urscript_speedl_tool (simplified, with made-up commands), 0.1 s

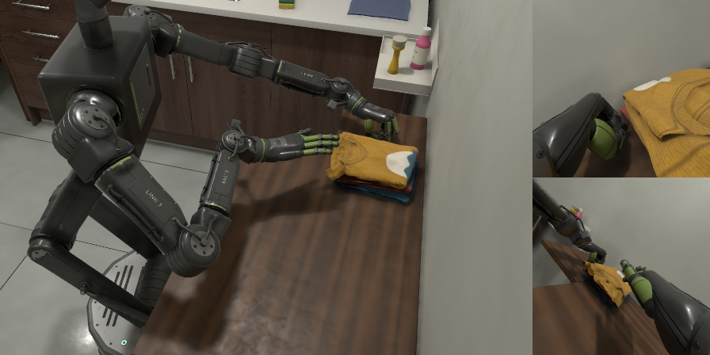R 108 850 939, 54 83 14, 80 -56 21, 13, tips 56 104 74, 22 112 122, 4 153 102, -18 145 97, -40 123 85. L 364 907 1075, 36 78 -51, -75 56 34, 0, tips 21 -44 80, 17 -48 125, 7 -43 75, -10 -40 66, -22 -39 60. Base. Camera 933, 0 70 72, 100 -1 0

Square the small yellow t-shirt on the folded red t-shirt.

right: speedl(in_tool([0.000, 0.000, 0.000, 0.00, 0.00, 0.00]), a=5)
right: rq_move(220)
right: set_thumb([0.000, 0.000, 0.000])
right: set_index([0.000, 0.000, 0.000])
right: set_middle([0.000, 0.000, 0.000])
right: set_ring([0.000, 0.000, 0.000])
right: set_little([0.000, 0.000, 0.000])
left: speedl(in_tool([0.000, -0.008, 0.006, 0.00, 0.00, 0.00]), a=5)
left: rq_move(255)
left: set_thumb([0.000, 0.000, 0.000])
left: set_index([0.000, 0.000, 0.000])
left: set_middle([0.000, 0.000, 0.000])
left: set_ring([0.000, 0.000, 0.000])
left: set_little([0.000, 0.000, 0.000])
set_base([0.000, 0.000, 0.00])
